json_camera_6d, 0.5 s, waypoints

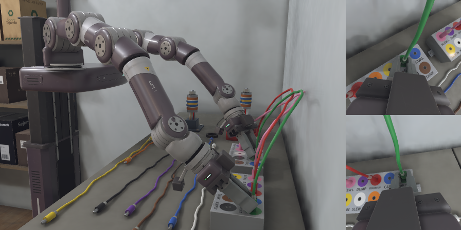R 161 183 655, 75 66 -3, -22 20 -96, 19. L 256 119 976, 36 84 -40, -84 11 -53, 19. Base. Camera 1257, 0 -98 -20
{"right": {"position": [0.161, 0.183, 0.655], "rotation": [0.624, -0.726, -0.290, -0.215, 0.197, -0.956], "gripper": 0.019}, "left": {"position": [0.256, 0.119, 0.976], "rotation": [0.399, -0.527, -0.750, -0.843, 0.110, -0.526], "gripper": 0.019}, "base": [0.000, 0.000, 0.000]}

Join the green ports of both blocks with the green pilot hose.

{"right": {"position": [0.166, 0.164, 0.651], "rotation": [0.626, -0.724, -0.289, -0.214, 0.197, -0.957], "gripper": 0.019}, "left": {"position": [0.259, 0.101, 0.967], "rotation": [0.400, -0.526, -0.751, -0.843, 0.109, -0.526], "gripper": 0.019}, "base": [0.000, 0.000, 0.000]}
